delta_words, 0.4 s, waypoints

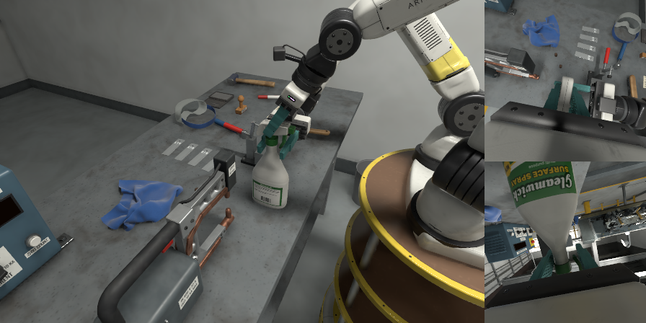R 66 414 600, -46 13 -88, 88 1 -47, 50. L 66 361 619, -42 88 22, 47 0 88, 24. Camera 612, -1 60 80, 100 2 0

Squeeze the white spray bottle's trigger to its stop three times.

R right 3 up 1 near 2 tipaway 0 open 22 L left 1 tipaway 0 close 8
